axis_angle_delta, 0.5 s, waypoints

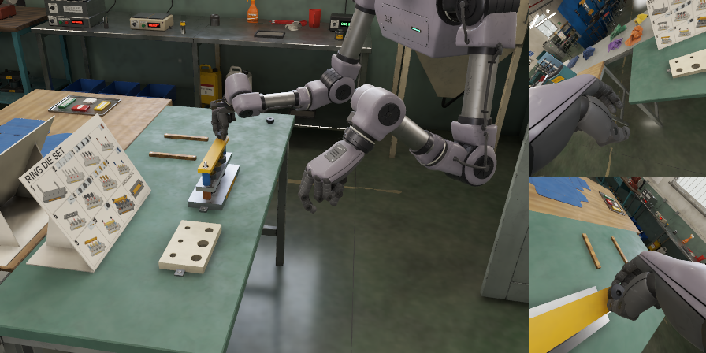R 444 -431 151, 1 0 -100, 14 -99 0, 25, tips 16 28 124, 22 67 125, 5 68 126, -12 42 56, -28 40 51. L 439 311 314, 0 0 -100, -100 0 0, 36, tips 15 -21 124, 23 -72 125, 5 -72 126, -11 -40 66, -27 -37 59. Base. Camera 873 1113 869, -31 -82 -48, -94 35 2

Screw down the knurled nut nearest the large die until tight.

right position: -0.1 -0.3 0.2; rotation: -0.01 0.00 -1.00 56.1; gripper: 1.0; thumb: 0.1 2.3 -0.8; index: -0.1 -1.2 -0.4; middle: 0.0 -1.5 -0.6; ring: 0.0 0.0 0.0; little: 0.0 0.0 0.0
left position: 0.0 -0.1 0.0; rotation: -0.88 0.45 -0.14 0.1; gripper: 3.6; thumb: 0.0 0.0 0.0; index: 0.0 0.1 0.0; middle: 0.0 0.0 0.0; ring: 0.0 0.0 0.0; little: 0.0 0.0 0.0
